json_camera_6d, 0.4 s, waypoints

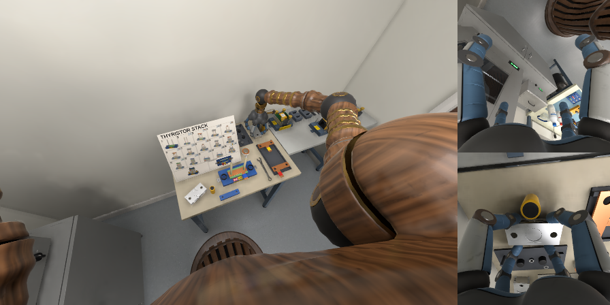R 195 -163 1115, 0 57 82, -48 72 -50, 79, tips 0 -48 180, 48 -1 180, -2 50 180, -52 1 180. L -522 343 168, 0 57 82, 93 -31 21, 195, tips 0 110 179, 110 0 179, 0 -110 179, -110 0 179. Base. Head -22 55. Camera 849, 0 -57 -82
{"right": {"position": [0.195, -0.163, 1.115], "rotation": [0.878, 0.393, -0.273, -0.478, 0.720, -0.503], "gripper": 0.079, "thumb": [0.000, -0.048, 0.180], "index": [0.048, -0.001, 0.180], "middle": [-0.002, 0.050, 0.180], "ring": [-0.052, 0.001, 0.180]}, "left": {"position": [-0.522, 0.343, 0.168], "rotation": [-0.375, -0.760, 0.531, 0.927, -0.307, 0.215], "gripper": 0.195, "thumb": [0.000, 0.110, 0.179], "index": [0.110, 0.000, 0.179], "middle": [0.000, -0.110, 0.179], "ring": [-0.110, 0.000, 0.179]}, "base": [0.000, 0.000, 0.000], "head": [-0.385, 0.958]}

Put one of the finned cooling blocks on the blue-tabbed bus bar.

{"right": {"position": [0.196, -0.172, 1.104], "rotation": [0.878, 0.393, -0.272, -0.478, 0.720, -0.503], "gripper": 0.058, "thumb": [0.000, -0.030, 0.172], "index": [0.020, 0.002, 0.167], "middle": [0.001, 0.020, 0.167], "ring": [-0.020, -0.002, 0.167]}, "left": {"position": [-0.522, 0.343, 0.168], "rotation": [-0.375, -0.760, 0.530, 0.927, -0.308, 0.214], "gripper": 0.195, "thumb": [0.000, 0.110, 0.179], "index": [0.110, 0.000, 0.179], "middle": [0.000, -0.110, 0.179], "ring": [-0.110, 0.000, 0.179]}, "base": [0.000, 0.000, 0.000], "head": [-0.383, 0.959]}
